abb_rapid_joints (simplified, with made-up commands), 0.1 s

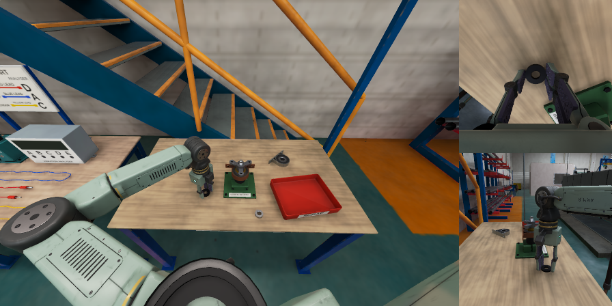R joints -53 90 93 121 92 87 -108, 634 -56 19, 0 0 -100, 64 -77 0, 37. Torso joints 590. Base. Camera 234 -28 602, 69 -25 -68, -34 -94 0
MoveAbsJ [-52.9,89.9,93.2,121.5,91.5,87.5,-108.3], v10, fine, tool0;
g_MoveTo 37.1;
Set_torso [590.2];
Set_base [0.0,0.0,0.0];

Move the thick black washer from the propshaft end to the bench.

g_MoveTo 47.3;
